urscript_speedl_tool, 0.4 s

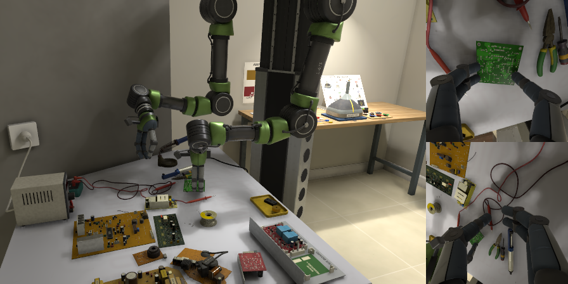R -232 421 1109, 2 92 -39, -68 29 67, 17, tips 0 -18 145, 12 16 146, -12 16 147. L -43 511 1078, -1 99 14, -1 -14 99, 54, tips 0 34 145, 12 -36 147, -12 -37 147. Base. Camera 543, 1 31 95, 100 -2 0

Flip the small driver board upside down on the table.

speedl(in_tool([0.000, 0.000, 0.000, 0.00, 0.00, 0.00]), a=5) # right
rq_move(218) # right
set_thumb([0.000, 0.000, 0.000]) # right
set_index([0.000, 0.000, 0.000]) # right
set_middle([0.000, 0.000, 0.000]) # right
speedl(in_tool([0.000, 0.000, 0.000, 0.00, 0.00, 0.00]), a=5) # left
rq_move(123) # left
set_thumb([0.000, 0.060, 0.010]) # left
set_index([0.000, -0.048, 0.005]) # left
set_middle([0.000, -0.046, 0.006]) # left
set_base([0.000, 0.000, 0.000])
